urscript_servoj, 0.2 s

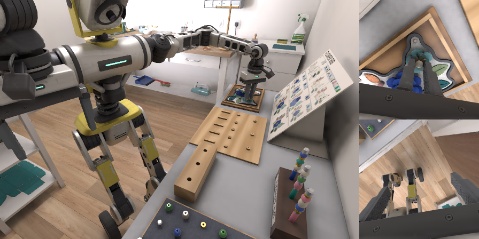R joints -21 131 41 115 -51 85 -135, 352 -247 238, 0 0 -100, 0 -100 0, 110. L joints 54 95 -60 93 -87 84 -29, 336 546 46, 0 0 -100, -46 -89 0, 17. Torso joints 378. Base. Camera 705 -268 457, -61 57 -56, 68 73 0
servoj([-0.3675, 2.2789, 0.7150, 2.0032, -0.8853, 1.4916, -2.3534]) # right
rq_move(0) # right
servoj([0.9471, 1.6566, -1.0522, 1.6256, -1.5268, 1.4628, -0.5030]) # left
rq_move(216) # left
set_torso([0.378])
set_base([0.000, 0.000, 0.0000])

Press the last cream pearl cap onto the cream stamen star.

servoj([0.9531, 1.6608, -1.0416, 1.6316, -1.5246, 1.4786, -0.5000]) # left
